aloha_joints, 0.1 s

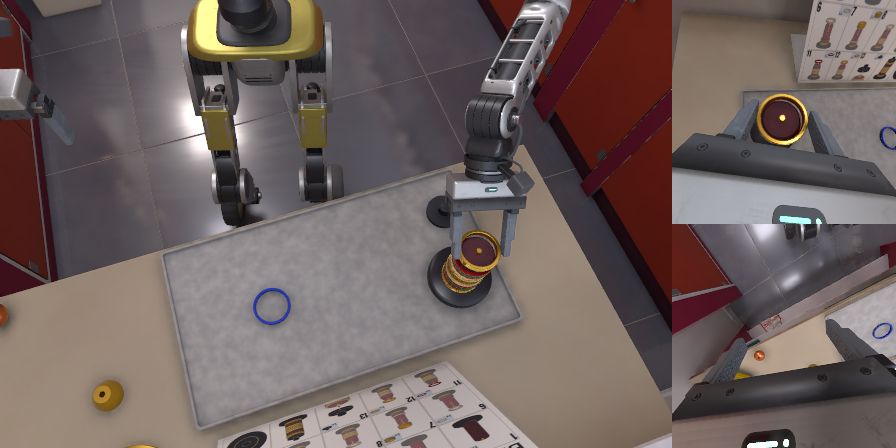R joints -14 131 21 116 -53 76 -146, 360 -299 1091, 0 0 -100, 0 100 0, 110. L joints 83 81 -90 111 56 -48 -135, 520 386 981, 71 1 -71, 2 -100 0, 68. Torso joints 417. Base. Camera 794 137 1738, -39 2 -92, 4 100 1
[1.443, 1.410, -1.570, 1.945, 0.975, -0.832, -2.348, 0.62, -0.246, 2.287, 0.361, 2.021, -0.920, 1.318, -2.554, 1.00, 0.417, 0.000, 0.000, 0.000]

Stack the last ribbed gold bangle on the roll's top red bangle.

[1.415, 1.404, -1.583, 1.938, 0.939, -0.802, -2.322, 0.57, -0.246, 2.287, 0.360, 2.022, -0.921, 1.318, -2.553, 1.00, 0.417, 0.000, 0.000, 0.000]
